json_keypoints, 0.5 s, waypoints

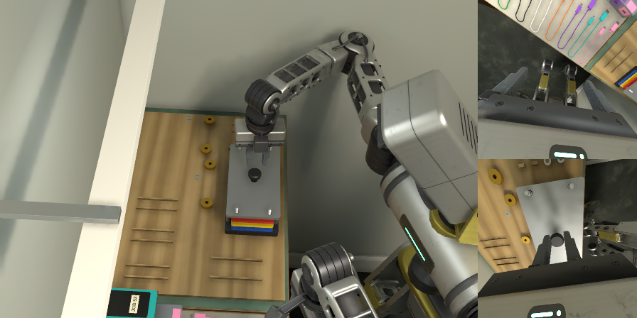R 266 -407 955, 0 0 -100, -97 26 0, 25. L 347 75 1076, 0 0 -100, 0 -100 0, 110. Base. Camera 655 486 2103, -23 -60 -76, -95 31 4
{"right": {"points": [266.4, -407.7, 1074.7, 288.2, -413.3, 954.6, 244.2, -401.6, 954.7]}, "left": {"points": [346.8, 74.6, 1195.6, 346.7, 9.6, 1075.6, 346.8, 139.6, 1075.6]}, "base": [0.0, 0.0, 0.000]}

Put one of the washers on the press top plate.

{"right": {"points": [202.9, -514.4, 1052.6, 224.6, -508.2, 932.5, 180.8, -520.4, 932.6]}, "left": {"points": [346.7, 74.6, 1195.8, 346.6, 9.6, 1075.8, 346.7, 139.6, 1075.7]}}
